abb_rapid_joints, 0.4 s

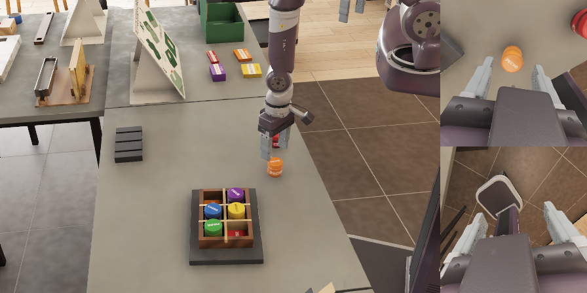R joints 36 3 32 129 -1 16 -12, 252 -328 1082, -1 0 -100, -38 -92 0, 94. L joints 4 45 42 93 3 0 -33, 370 212 881, 1 0 -100, -43 -90 0, 64. Torso joints 866. Base. Camera 143 1344 1707, 26 -77 -58, -95 -31 -1
T_ROB_R: MoveAbsJ [35.8,3.4,32.3,128.6,-0.9,15.9,-12.5], vmax, fine, tool0;
T_ROB_R: g_MoveTo 94.0;
T_ROB_L: MoveAbsJ [4.3,45.0,42.2,92.6,2.6,-0.2,-32.5], vmax, fine, tool0;
T_ROB_L: g_MoveTo 63.9;
Set_torso [866.3];
Set_base [0.0,0.0,0.0];

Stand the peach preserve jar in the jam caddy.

T_ROB_R: MoveAbsJ [35.9,3.4,32.3,128.6,-0.8,15.9,-12.6], vmax, fine, tool0;
T_ROB_L: MoveAbsJ [4.9,50.4,42.8,89.0,2.4,-2.6,-33.0], vmax, fine, tool0;
Set_base [0.0,-0.1,0.0];
